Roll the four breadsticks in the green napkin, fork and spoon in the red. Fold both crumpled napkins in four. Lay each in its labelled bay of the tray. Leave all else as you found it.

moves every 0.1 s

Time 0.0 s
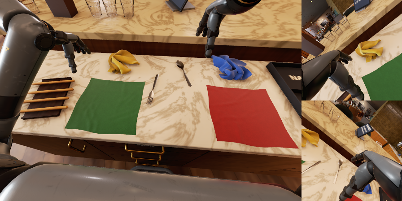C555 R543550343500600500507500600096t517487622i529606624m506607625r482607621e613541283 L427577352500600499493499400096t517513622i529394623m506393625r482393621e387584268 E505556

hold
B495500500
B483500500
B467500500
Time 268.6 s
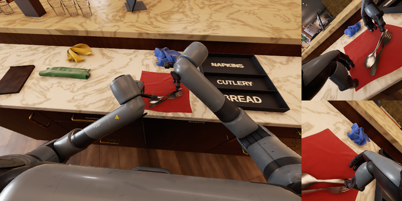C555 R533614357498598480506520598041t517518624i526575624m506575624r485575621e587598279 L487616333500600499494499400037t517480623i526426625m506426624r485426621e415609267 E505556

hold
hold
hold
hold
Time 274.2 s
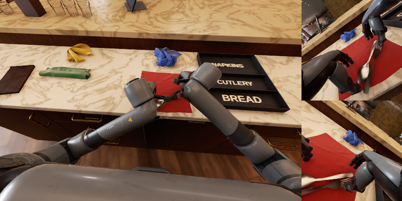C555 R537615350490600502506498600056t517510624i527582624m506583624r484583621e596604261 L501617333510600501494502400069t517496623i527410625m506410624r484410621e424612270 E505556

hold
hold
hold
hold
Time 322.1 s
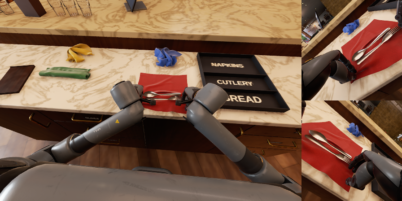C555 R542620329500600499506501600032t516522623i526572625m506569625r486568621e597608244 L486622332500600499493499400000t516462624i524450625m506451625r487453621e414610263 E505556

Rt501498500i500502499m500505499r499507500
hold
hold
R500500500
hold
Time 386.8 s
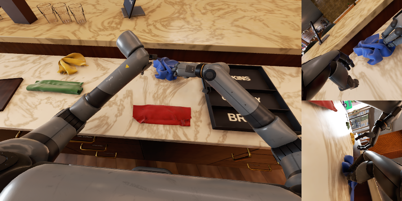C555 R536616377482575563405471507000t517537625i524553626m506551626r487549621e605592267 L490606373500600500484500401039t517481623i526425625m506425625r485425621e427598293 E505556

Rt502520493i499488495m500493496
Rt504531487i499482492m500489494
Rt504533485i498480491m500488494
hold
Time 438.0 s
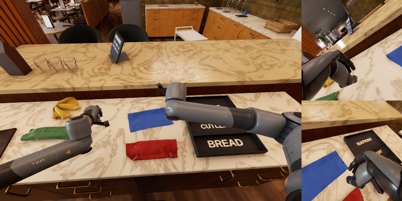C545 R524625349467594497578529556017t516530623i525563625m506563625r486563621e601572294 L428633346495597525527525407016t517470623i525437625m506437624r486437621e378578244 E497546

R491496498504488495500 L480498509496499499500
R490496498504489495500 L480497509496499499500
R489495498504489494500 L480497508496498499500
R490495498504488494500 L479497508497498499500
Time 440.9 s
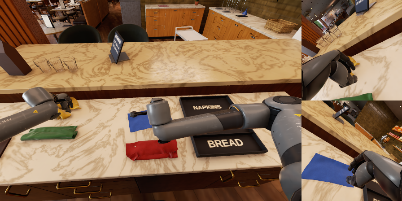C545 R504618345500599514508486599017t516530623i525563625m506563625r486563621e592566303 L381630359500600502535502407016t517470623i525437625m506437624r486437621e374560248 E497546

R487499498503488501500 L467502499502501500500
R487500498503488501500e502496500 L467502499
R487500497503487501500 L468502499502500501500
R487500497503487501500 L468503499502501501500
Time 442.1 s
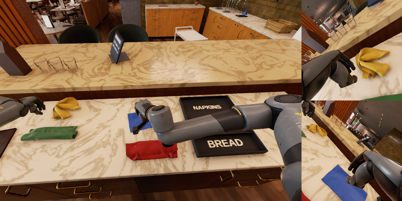C545 R486618342487596524456472585017t516530623i525563625m506563625r486563621e593564303 L339634358498600509532509406016t517470623i525437625m506437624r486437621e374560249 E497546

R492500498502491501500 L479502499
R495500498501494501500 L485501499
R498500499 L492499500
R499500500500499500500
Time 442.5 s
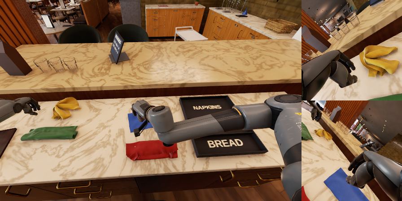C545 R484618341484595525448470580017t516530623i525563625m506563625r486563621e594564303 L333635358497599510531511406016t517470623i525437625m506437624r486437621e375561251 E497546

R500500500
hold
E502499
E519499
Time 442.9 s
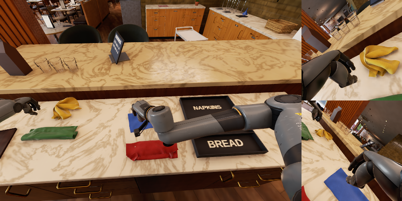C545 R484618341484596525448470580017t516530623i525563625m506563625r486563621e594564302 L333635359497599510531511406016t517470623i525437625m506437624r486437621e375561252 E497546

E548500
E579500
E599500
E599500
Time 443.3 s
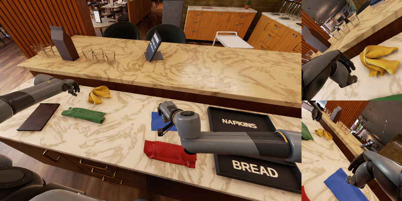C545 R521618340493596529477470593017t516530623i525563625m506563625r486563621e612564268 L383635405501599511499511401016t517470623i525437625m506437624r486437621e389561291 E516546

E579500
hold
hold
hold
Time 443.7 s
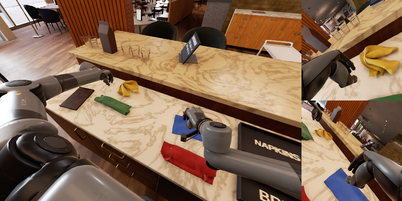C545 R543618334499596530497470595017t516530623i525563625m506563625r486563621e618564244 L422635426503599510478511403016t517470623i525437625m506437624r486437621e404561313 E528546

hold
hold
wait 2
L507501500t500505500i500495500m500495500r500495500
L516501500499501500500t500510500i501490500m500490500r499490500
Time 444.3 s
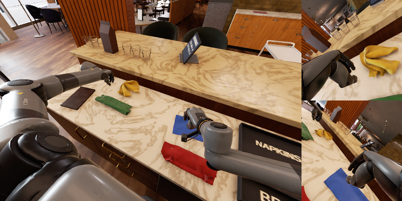C545 R544618333499596530498470595017t516530623i525563625m506563625r486563621e618564243 L424635427503599510478511403016t517470623i525437625m506437624r486437621e405562314 E529546

L526501499498502501500t500509500
L534501499498503501500
L540502499497503501500e511504509
L542503500497502501500e514504511
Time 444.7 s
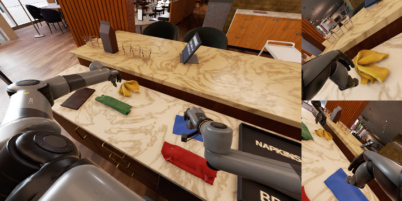C545 R544618333499596530498470595017t516530623i525563625m506563625r486563621e618564243 L438636426502600506474507404035t517479623i526427625m506427624r485427621e408563317 E529546

L543502500497503501500
L543502499497503501500
L541502499497503501500
L537502499
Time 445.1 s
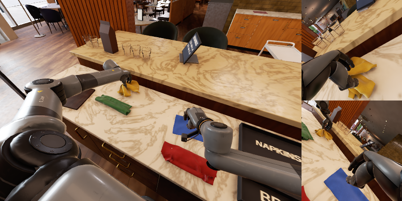C545 R544618333499596530498470595017t516530623i525563625m506563625r486563621e618564243 L457637426501600502470502405036t517480623i526427625m506427624r485427621e416566321 E529546

L528501500498502500500
L519501499
L510500500
hold
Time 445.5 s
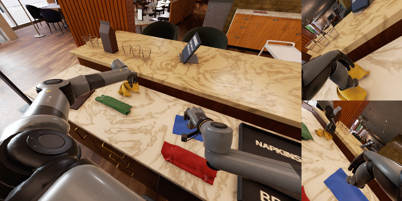C545 R544618333499596530498470595017t516530623i525563625m506563625r486563621e618564243 L466637426501600500468500405036t517480623i526427625m506427624r485427621e420568324 E529546

hold
hold
L503503500500502500500t500498500i500502500m500502500r500502500
L507506500500504501500t500496500m500501500
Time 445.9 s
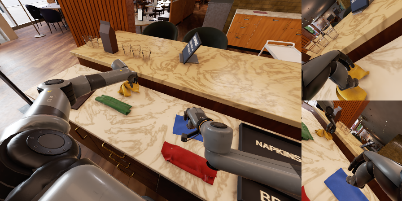C545 R544618333499596530498470595017t516530623i525563625m506563625r486563621e618564243 L467638426500600500466500406034t517479623i526428625m506428624r485428621e421568324 E529546

L511510501500506501500t500498500m500501500
L513513501499507500500t500496500i500502500
L513516501499507500500t500501500i500501500
L511517501500506500500t500501500i500499500
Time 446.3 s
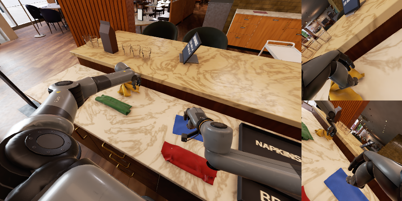C545 R544618333499596530498470595017t516530623i525563625m506563625r486563621e618564243 L472644427500600499457499410030t517476623i526430625m506428624r485429621e426571326 E529546

L508518501500504500500i500499500
L504519500500502500500
L501519500
L500518500
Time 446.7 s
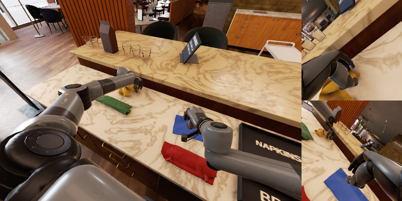C545 R544618333499596530498470595017t516530623i525563625m506563625r486563621e618564243 L474652427500600499454499411032t517477623i526429625m506428624r485429621e431575327 E529546

L500514500
L500510499
L500505500
hold
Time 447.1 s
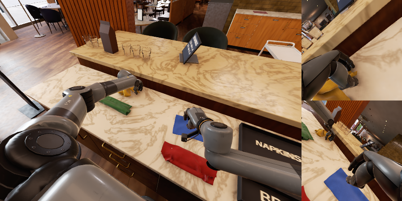C545 R544618333499596530498470595017t516530623i525563625m506563625r486563621e618564243 L474656427500600499455499411032t517477623i526429625m506429624r485429621e434578327 E529546

hold
Lm500500501
Lt500497500i500502500m500502500r500503500
L499500500t500495500i500504500m500504500r500505500
Li500504500m500505500
Lt500496500i500504500m500504500r500505500
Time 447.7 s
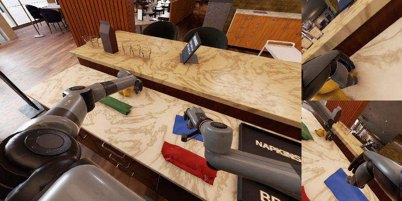C545 R544618333499596530498470595017t516530623i525563625m506563625r486563621e618564243 L474656427500600499455499411024t517473623i525433625m506433624r486433621e434578327 E529546

Lt500496500i500504500m500504500r500505500
Li500504500m500504500r500505500
Lt500496500i500504500m500504500r500505500
Lt500496500i500505500m500504500r500505500
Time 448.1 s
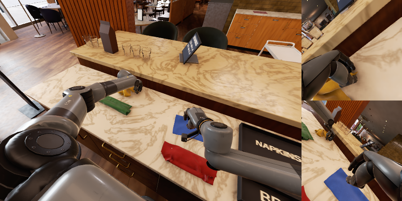C545 R544618333499596530498470595017t516530623i525563625m506563625r486563621e618564243 L474656427500600499455499411015t517469624i525437625m506438624r486439621e434578327 E529546

Lt500496500i500505500m500504500r500505500
Lt500496500i500505500m500504500r500505500
Lt500495500i500505500m500504500r500505500
Lt500495500i500505500m500504500r500505500
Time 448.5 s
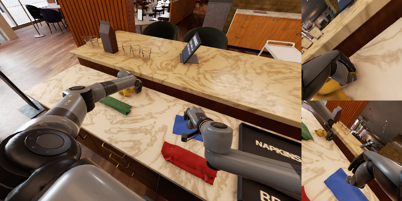C545 R544618333499596530498470595017t516530623i525563625m506563625r486563621e618564243 L474656427500600499455499411005t517465624i524443625m506442624r487445621e434577327 E529546

Lt500495500i500505500m500505500r500505500
Lt500495500i499505500m500505500r500505500
Lt500494500i499506500m500505500r500505500
Lt500493500i499507499m500505500
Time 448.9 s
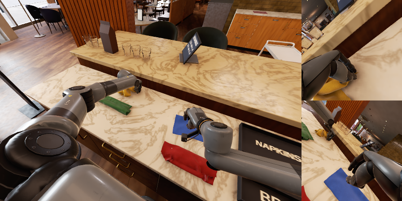C545 R544618333499596530498470595017t516530623i525563625m506563625r486563621e618564243 L474655427500600499455499411000t516463625i524447626m506446625r487451621e434577327 E529546

Lt500496499m500506500
Lt501489497i500506498m500503499
Lt503478492i499510496m500506496
Lt504468487i499514494m500509495
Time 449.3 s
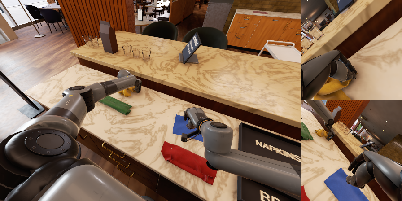C545 R544618333499596530498470595017t516530623i525563625m506563625r486563621e618564244 L474655427500600499455499411000t516461625i524452624m506447626r487453621e434577327 E529546

Lt505466484i499516492m500511494
L499502500t505467485
hold
L498502500
hold
L497502500
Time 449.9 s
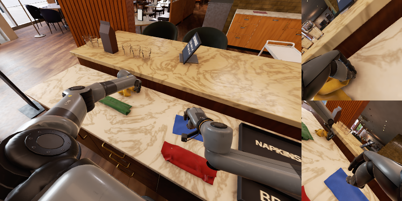C545 R544618333499595530498470595017t516530623i525563625m506563625r486563621e618564244 L473655427500600499454499411000t515459624i524453624m506447625r487453621e434577327 E529546

L497502500
hold
L498502500
hold
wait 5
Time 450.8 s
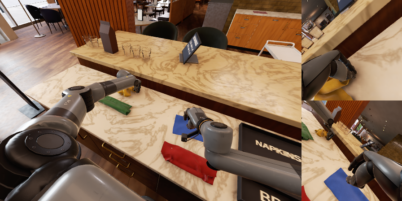C545 R544618333499596530498470595017t516530623i525563625m506563625r486563621e618564244 L472655427500600499454499411000t515459624i524453624m506447625r487453621e433577327 E529546

L499498499501500500500
L498494499
L497488499502500499500
L497483498503500498500
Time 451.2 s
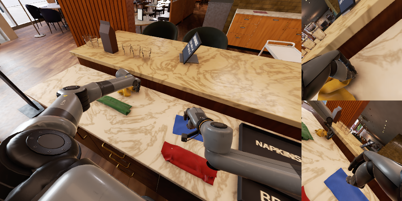C545 R544618333499596530498470596017t516530623i525563625m506563625r486563621e618564243 L472652427501600501455501411000t514458624i523453624m506447625r487453621e430576326 E529546

L497479497503500498500
L497478497503501498500e482487496
L496480497503501498500
L497482498503500498500
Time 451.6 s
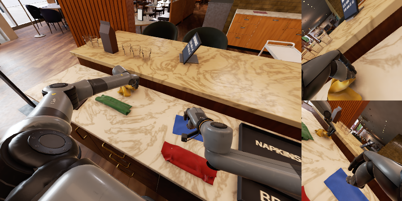C545 R544618333499596530498470595017t516530623i525563625m506563625r486563621e618564243 L470643426503600506454507411000t514458624i523453624m506447625r487453621e422572324 E529546

L498486498503500498500
L499490499
hold
L500498500r500504498
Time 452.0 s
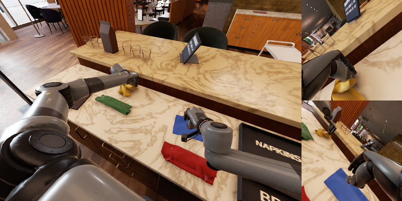C545 R544618333499596530498470595017t516530623i525563625m506563625r486563621e618564243 L470640426505600508454510412000t514458624i523453624m506446625r487453621e419570322 E529546

hold
L500499500
hold
hold
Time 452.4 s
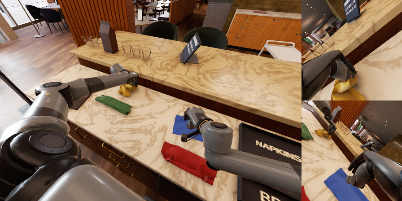C545 R544618333499596530498470595017t516530623i525563625m506563625r486563621e618564243 L470640426505600508454510412000t514458624i523453624m506446625r488456619e419570322 E529546

hold
hold
hold
hold
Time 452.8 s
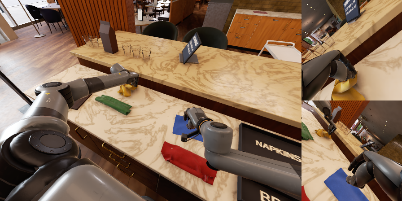C545 R544618333499596530498470595017t516530623i525563625m506563625r486563621e618564243 L470640426505600508454510412000t513458624i523454623m506446626r488456619e418570322 E529546

hold
hold
hold
hold
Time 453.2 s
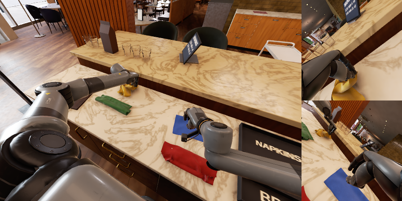C545 R544618333499596530498470595017t516530623i525563625m506563625r486563621e618564243 L470640426505600508454510412000t513457624i523454623m506445626r488456619e419570322 E529546

L500499500
hold
hold
hold
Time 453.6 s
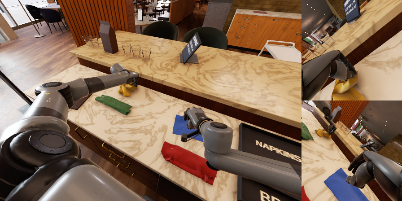C545 R544618333499596530498470595017t516530623i525563625m506563625r486563621e618564243 L470640426505600508454510412000t513456624i523454623m506444626r488456619e418570322 E529546

hold
hold
hold
Lt508471486
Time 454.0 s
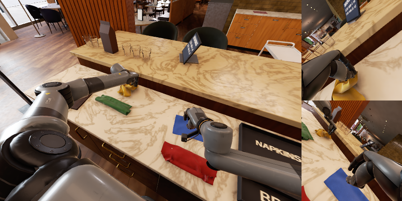C545 R544618333499596530498470595017t516530623i525563625m506563625r486563621e618564243 L470640426505600508454510412000t513456623i523454623m506444626r488456619e418570322 E529546

Li499514493
hold
hold
hold
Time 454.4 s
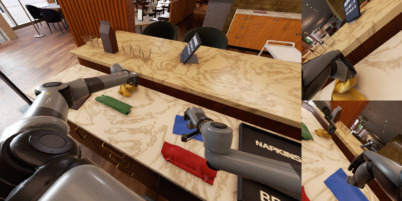C545 R544618333499596530498470595017t516530623i525563625m506563625r486563621e618564243 L470640426505600508454510412000t513456623i523454623m506444627r488456619e418570322 E529546

hold
hold
hold
hold
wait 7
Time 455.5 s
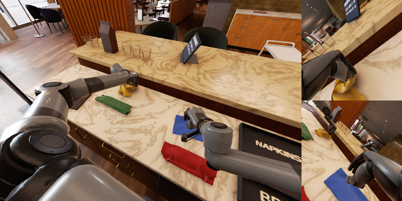C545 R544618333499596530498470595017t516530623i525563625m506563625r486563621e618564243 L470640426505600508454510412000t513455623i523454623m506443627r488456619e418570322 E529546

hold
hold
hold
hold
hold
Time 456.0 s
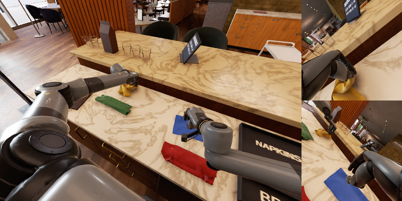C545 R544618333499596530498470595017t516530623i525563625m506563625r486563621e618564243 L470640426505600508454510412000t513455623i523454623m506443627r488456619e418570322 E529546

hold
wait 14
Rt500499500i500502500m500502500r500502500 L500493498502500499500
R501499499501500500500t500495500i500505500m500505500r500505500 L499486497503500498500
R502499498 L497477495504500498500
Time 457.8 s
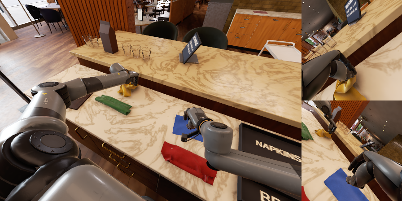C545 R544618333499595530497470595020t516529623i525565625m506565625r486565621e618564243 L470637425506599511454512412000t513455623i523454623m506443627r488456619e416569321 E529546

R503499498502500500500 L497471493506500497500
R503499498 L497465492507500496500
R503499498502500500500r500501500 L497464492507500496500
R502499498502500500500 L497464492506500496500
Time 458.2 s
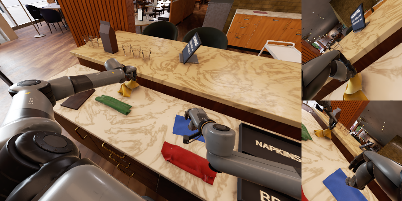C545 R546617333499595532497468595026t516525623i525568625m506568625r486568621e619564241 L468622423511597521455523414000t513455623i523454623m506443627r488456619e407563316 E529546

R503499498502500500500 L497465492506500496500
R503499498502500500500 L497465492506500497500
R503499498502500500500 L498466492506500497500
R503499498502500500500 L498467492506500497500
